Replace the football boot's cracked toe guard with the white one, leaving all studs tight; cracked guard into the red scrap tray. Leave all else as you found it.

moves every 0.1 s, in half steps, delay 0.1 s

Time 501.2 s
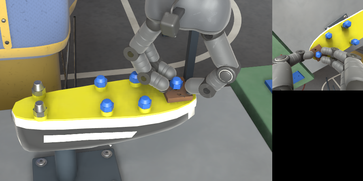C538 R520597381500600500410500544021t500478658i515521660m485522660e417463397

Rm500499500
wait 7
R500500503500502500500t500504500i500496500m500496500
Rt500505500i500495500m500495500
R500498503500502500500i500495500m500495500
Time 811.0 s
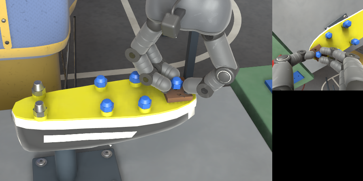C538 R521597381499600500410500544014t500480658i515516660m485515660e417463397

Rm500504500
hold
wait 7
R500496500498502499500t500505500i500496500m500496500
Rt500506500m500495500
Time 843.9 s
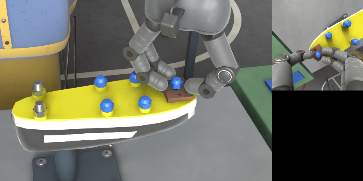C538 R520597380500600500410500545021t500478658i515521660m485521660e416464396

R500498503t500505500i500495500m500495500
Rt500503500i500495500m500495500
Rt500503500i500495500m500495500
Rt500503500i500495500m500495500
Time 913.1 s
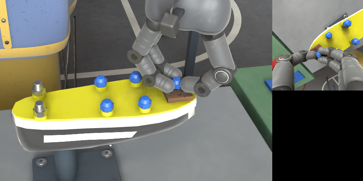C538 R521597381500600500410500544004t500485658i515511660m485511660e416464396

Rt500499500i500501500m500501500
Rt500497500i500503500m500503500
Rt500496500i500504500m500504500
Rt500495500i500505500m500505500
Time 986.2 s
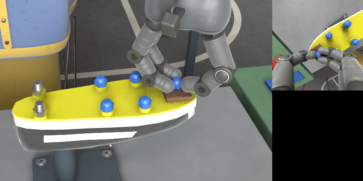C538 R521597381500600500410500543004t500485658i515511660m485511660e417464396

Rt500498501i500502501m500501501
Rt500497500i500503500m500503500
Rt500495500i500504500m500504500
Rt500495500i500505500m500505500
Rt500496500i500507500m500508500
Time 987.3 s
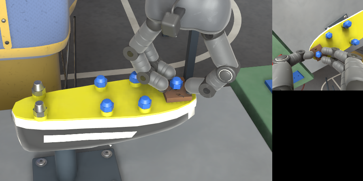C538 R521597381500600500410500543021t500478658i515520660m485521660e417463396

R499498502500502500500i500495500m500495500
R499498502500502500500t500506500i500495500
Ri500495500m500495500
R500498503t500503500i500495500m500495500
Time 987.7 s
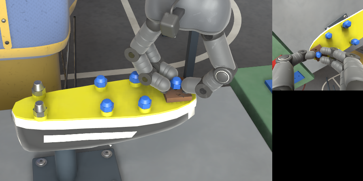C538 R520597380500600500410500544011t500483658i515516660m485517660e417464396

Rt500498500i500495500m500495500
Ri500495500m500495500
Ri500498500m500495500
Ri500501500m500494500
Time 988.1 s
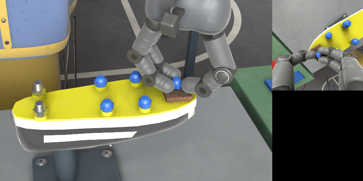C538 R520597381500600500410500544007t500482659i515511661m485511661e416464396

R502498501500498500500t500502499i500499499m500499499
R502498501500496500500t500504499i500497499m500498498
Rt500504498i500496498m500498497
Rt500501499i500500499m500500498
Rt500497500i500506499m500505499
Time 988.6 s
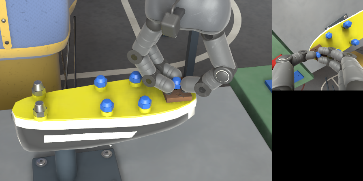C538 R521597381500600500410500543004t500484658i515510660m485512660e417464396

Rt500494501i500510500m500508500
R499498502t500494501i500509501m500508501
Ri500506501m500506501
Rm500503500
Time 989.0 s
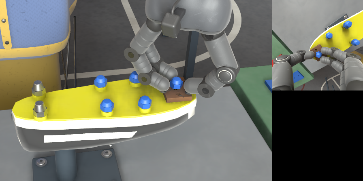C538 R521597380500600500410500543018t500479659i515519660m485519660e417464396

Ri500501500m500501500
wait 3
R500498503
R500498503500502500500t500505500i500495500m500496500
Rt500506500m500495500
R500498503500502500500i500495500m500495500
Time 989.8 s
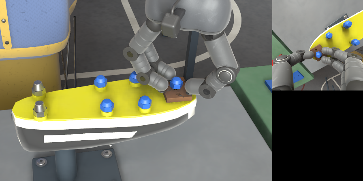C538 R521597381500600500410500544017t500480659i515519660m485519660e417464396

Rt500504500i500495500m500495500
Rt500503500i500495500m500495500
Rt500503500i500495500m500495500
Rt500498500i500494500m500495500
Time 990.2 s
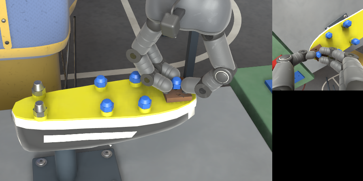C538 R521597381500600500410500544006t500484659i515513661m485513661e417464396

Ri500500499m500494499
Rt500501499i500499499m500499499
R502498501500498500500t500504498i500498498m500498498
Rt500506497i500496498m500497497
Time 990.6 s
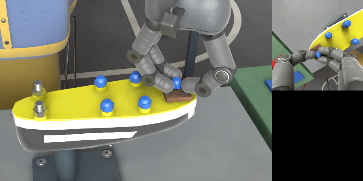C538 R520597381500600500410500544006t500483659i515512660m485511661e417464396

R502498501500498500500t500503499i500497499m500498499
Rt500499500i500499500m500499500
R499496502t500498500i500501500m500501500
Rt500496500i500503500m500502500
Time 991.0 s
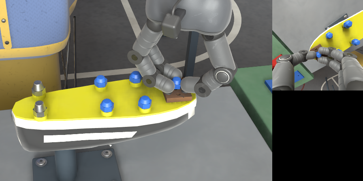C538 R521597381500600500410500543004t500485658i515511660m485511660e417464396

Rt500496500i500504500m500504500
Rt500495500i500505500m500505500
Rt500496500i500507500m500509500
Rt500498500
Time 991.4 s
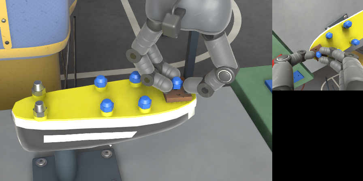C538 R521597381500600500410500543015t500479659i515516661m485516661e417464396

Rm500504500
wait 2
Rm500499499
R500498503500502500500t500506500i500495499m500495499
hold
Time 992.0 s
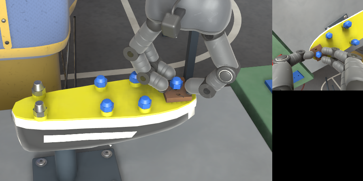C538 R521597381500600500410500543020t500478659i515521661m485521660e417464396

R500498503500502500500i500495500m500495500
Rt500503500i500495500m500495500
Rt500503500i500495500m500495500
R499498502t500503500i500495500m500495500
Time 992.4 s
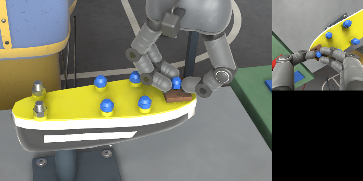C538 R521597381500600500410500544008t500484659i515514660m485515660e417464396

Rt500498500i500499500m500495500e503498505
Ri500501500m500495500
Rm500495500
Rt500503499i500498499m500499499
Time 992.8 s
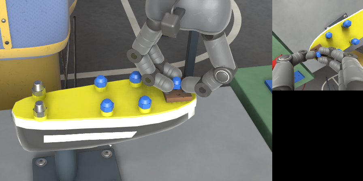C538 R521597381500600500410500544006t500483659i515513660m485511661e417463397

Rt500505498i500496498m500499498
Rt500506497i500495498m500497497
Rt500504498m500497498
R499498502498498499500t500503499i500497499
hold
R499498502500498500500t500501499i500499499m500499499
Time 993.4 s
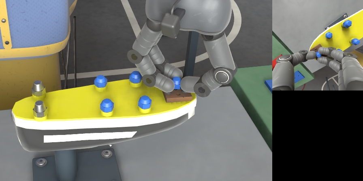C538 R521597381500600500410500543003t500485658i515511660m485511660e417463397

Rt500500499i500501500m500500501
Rt500499500i500502500m500502500
Rt500497500i500503500m500503500
Rt500496500i500504500m500504500
Rt500493500i500508500m500509500
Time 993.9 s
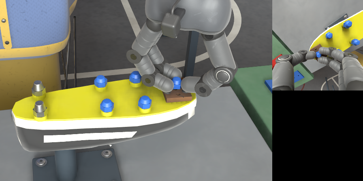C538 R521597381500600500410500543008t500483658i515513660m485513660e417463397

Rt500496500m500510500
Rm500507500
Rm500502500
Rm500499500
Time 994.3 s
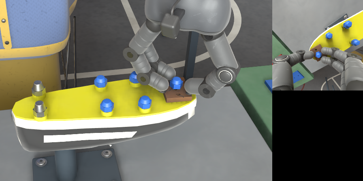C538 R521597381500600500410500543021t500478658i515520660m485521660e417463397

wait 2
R500498503500502500500
R500498503500504500500t500505500i500495500m500495500
hold
Rm500495500
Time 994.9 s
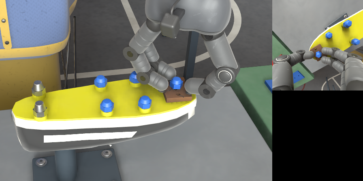C538 R521597381500600500410500544019t500479658i515520660m485520660e417463397

Rt500503500i500495500m500495500
Rt500503500i500495500m500495500
Rt500503500i500495500m500495500
Rt500498500i500495500m500495500
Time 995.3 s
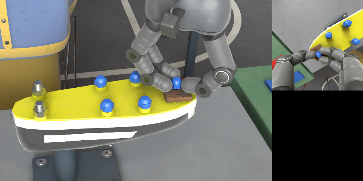C538 R521597381500600500410500544007t500484658i515513660m485513660e417463397

Rt500498500i500501500m500495500
Rt500501499i500500499m500499499
R502498501500498500500t500504498i500498498m500499498
R502498501500496500500t500505498i500496498m500498497
Rt500502499i500498499m500498499
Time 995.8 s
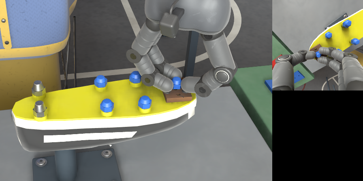C538 R521597381500600500410500543005t500484658i515512660m485511660e417463397

Rt500498501i500501501m500499501
Rt500496501i500502501m500501501
Rt500495500i500504500m500502500
Rt500495500i500505500m500504500
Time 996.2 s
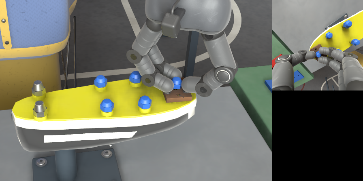C538 R521597381500600500410500543009t500481658i515513660m485512661e417463397

Rt500495500i500508500m500510500
Rt500498500i500506500m500510499
Rm500506499
Ri500501500m500501500
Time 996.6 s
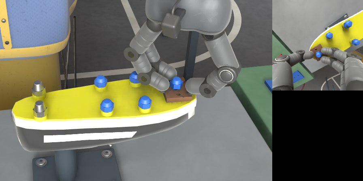C538 R521597381500600500410500543021t500477658i515520660m485521660e417463397

Rm500499500
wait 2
R499498502500502500500
R499498502500504500500t500505500i500495500m500495500
hold
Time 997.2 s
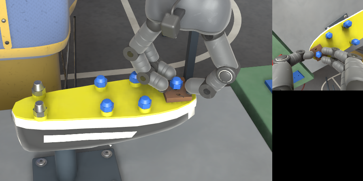C538 R521597381500600500410500544021t500478658i515521660m485521660e417463397

Ri500495500m500495500
Rt500503500i500495500m500495500
Rt500503500i500495500m500495500
Rt500503500i500495500m500495500
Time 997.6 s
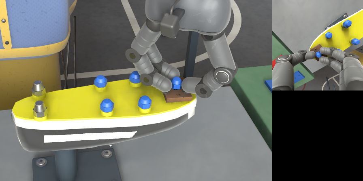C538 R521597381500600500410500544008t500484658i515513660m485514660e416463397

Rt500501500i500495500m500495500
Rt500498500i500500499m500494500
Rt500500499i500499499m500499499
R500498503499498502500t500503498i500498498m500499498
R500498503499496502500t500505498i500496499m500498498
Rt500502499i500498499m500498499
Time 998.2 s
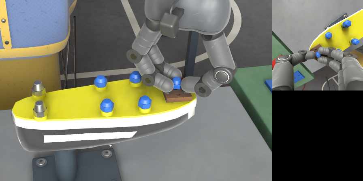C538 R520597381500600500410500543005t500484658i515511660m485511660e417463397

Rt500499501i500501500m500499501
Rt500497501i500502500m500501501
Rt500496500i500504500m500503500
Rt500495500i500505500m500504500
Rt500494500i500508500m500510500
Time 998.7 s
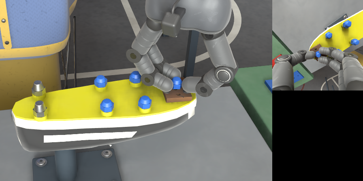C538 R521597381500600500410500543010t500481659i515514660m485513661e417463397

Rt500497500m500508500
Rt500499500m500505499
Rt500501500
hold
hold
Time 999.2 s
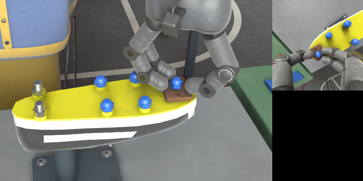C538 R521597381500600500410500543020t500478659i515521660m485521660e417463397

R500498500500502500500
R500498500500504500500t500505500i500496500m500496500
Ri500495500m500495500
Rt500505500i500495500m500495500
Rt500503500i500495500m500495500
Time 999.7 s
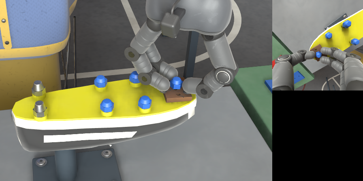C538 R521597380500600500410500544013t500482659i515517660m485517660e417463397

Rt500503500i500495500m500495500
Rt500503500i500495500m500495500
Rt500498500i500495500m500495500
Ri500498500m500494500
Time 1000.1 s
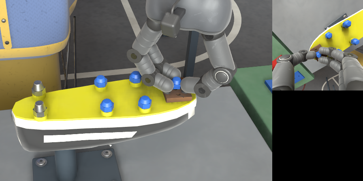C538 R521597381500600500410500544005t500484659i515512660m485512661e417463397

Rt500501499m500499499
R500498500498498499500t500504499i500499499m500498498
Rt500506498i500497498m500497497
R500498500500498500500t500503498i500498498m500497498
Rt500500499i500499500m500499500
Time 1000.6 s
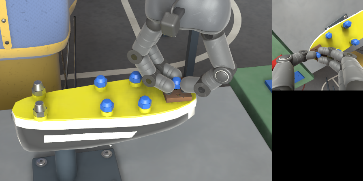C538 R521597380500600499410500543004t500485658i515511660m485512660e417463397

R499498502t500498500i500501500m500501500
Rt500496501i500503501m500502501
Rt500495500i500504500m500504500
Rt500495500i500505500m500505500
Rt500496500i500508500m500509500
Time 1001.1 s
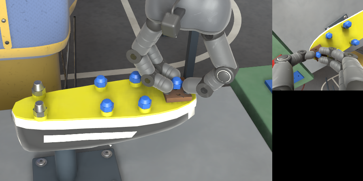C538 R521597380500600500410500543013t500480659i515514660m485515661e417463397

Rt500498500m500509499
R500498503m500505499
Rm500501500
Rm500498500
hold
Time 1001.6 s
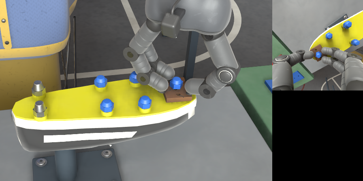C538 R521597380500600500410500543021t500477658i515521661m485521660e417463397

hold
R500498503500502500500t500504500i500495499m500496500
Rt500505500m500495500
R500498503500502500500i500495500m500495500
Rt500504500i500495500m500495500
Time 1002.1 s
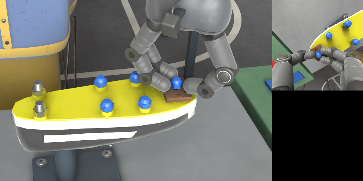C538 R521597381500600500410500544013t500481658i515517660m485517660e417463397

Rt500503500i500495500m500495500
Rt500503500i500495500m500495500
Rt500504500i500495500m500495500
Rt500499500i500501500m500495500
Rt500500499i500499499m500499499
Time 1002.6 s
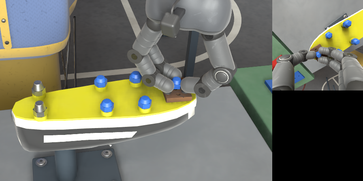C538 R521597381500600500410500544005t500484659i515512661m485511661e417463397

R500498503500498500500t500502498i500498498m500498498
Rt500505498i500496498m500497498
R500498503500498500500t500503499i500497499m500498499
Rt500500499i500499500m500499500
Rt500498500i500501500m500501500
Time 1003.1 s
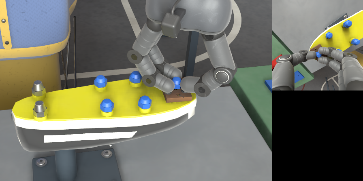C538 R521597381500600500410500543004t500485658i515512660m485511660e417463397

Rt500497500i500503500m500503500
Rt500496500i500504500m500504500
Rt500495500i500505500m500505500
R499498502t500496500i500508500m500508500
Ri500506500m500506500
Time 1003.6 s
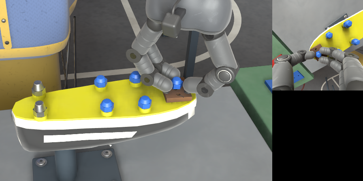C538 R521597381500600500410500543013t500480658i515515660m485515660e417463397

Ri500503500
Rm500501500
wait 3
R499498502500502500500t500505501i500496500m500495500
Rt500505501i500495500
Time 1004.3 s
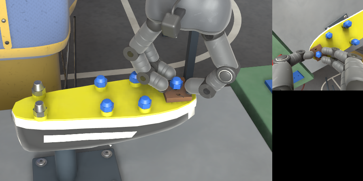C538 R521597381500600500410500543021t500478658i515521660m485521661e417463397

R499498502500502500500t500505500i500495500m500494500
Rt500504500i500495500m500494500
Ri500495500m500494500
Rt500498500i500495500m500494500
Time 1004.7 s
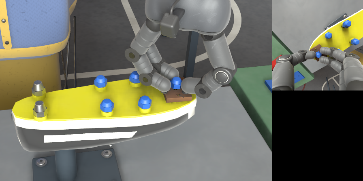C538 R520597381500600500410500544008t500484659i515514660m485514661e417463397

R500498503t500498499i500495500m500494499
Ri500495500
Rt500503499i500499499m500498498
R502498501498498499500t500505498i500499498m500498498
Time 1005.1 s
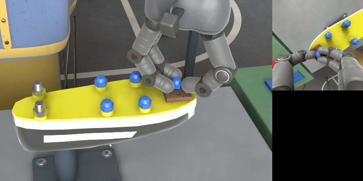C538 R520597381500600500410500544005t500482659i515510661m485510661e417463397

Rt500506497i500497497m500496497
R500498500500498500500t500503498i500497498m500497498
Rt500501500i500499500m500499500
Rt500498501i500501501m500501501
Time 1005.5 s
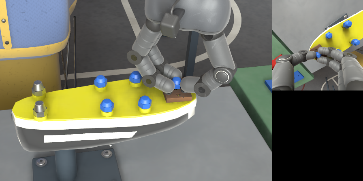C538 R521597381500600500410500543004t500485658i515510660m485510660e417463397

Rt500496501i500502501m500502501
Rt500495500i500504500m500504500
Rt500495500i500505500m500505500
R500498503t500496499i500510499m500510499
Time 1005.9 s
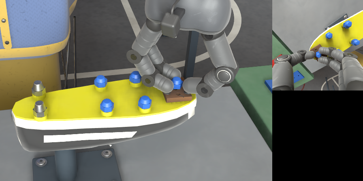C538 R521597381500600500410500543011t500480659i515513660m485513661e417463397

Rt500498500i500507500m500510499
Rm500507499
Ri500501500m500501500
Rt500501500
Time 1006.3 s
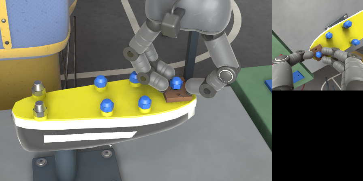C538 R521597381500600500410500543022t500477659i515521660m485522660e417463397

Rm500498500
R499498502
R499498502500502500500t500504500i500496500m500496500
Rt500504500i500495500m500495500
R500498503500502500500t500504500i500495500
Rt500503500i500495500m500495500
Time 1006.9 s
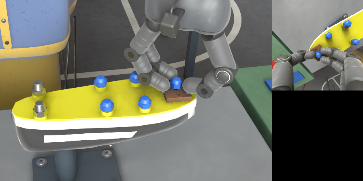C538 R521597381500600500410500544014t500481658i515517660m485518660e417463397

Rt500503500i500495500m500495500
Rt500503500i500495500m500495500
Rt500504500i500495500m500495500
Rt500499500i500500499m500495500
Ri500501500m500495500
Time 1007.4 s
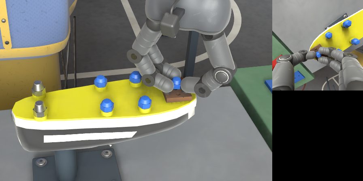C538 R521597381500600500410500544005t500485659i515511661m485512660e417463397

R499498502500498500500t500501499i500498499m500499499
Rt500504498i500496499m500499498
R499498502500498500500
Rt500501500i500500499m500499500
